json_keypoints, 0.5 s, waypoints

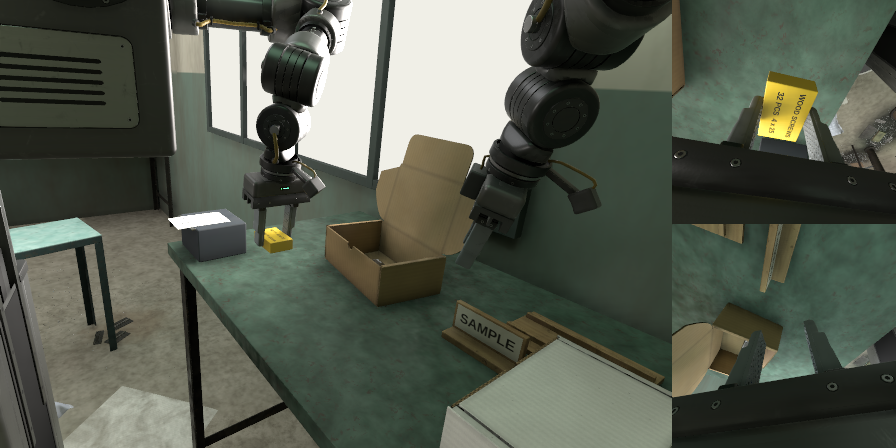R 502 -202 172, 0 34 -94, -77 -60 -22, 44. L 312 86 106, -2 17 -98, -99 -14 0, 44. Base. Camera 95 -570 372, 44 84 -33, 89 -45 6
{"right": {"points": [501.3, -243.6, 285.1, 526.2, -183.5, 179.3, 477.1, -221.4, 165.3]}, "left": {"points": [314.5, 64.8, 224.0, 280.0, 81.1, 105.7, 343.7, 90.2, 105.9]}, "base": [0.0, 0.0, 0.000]}

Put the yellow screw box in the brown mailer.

{"right": {"points": [502.0, -243.0, 284.9, 526.8, -183.0, 179.1, 477.7, -220.9, 165.1]}, "left": {"points": [506.4, 88.1, 234.4, 475.6, 108.6, 116.2, 537.3, 108.7, 116.2]}}
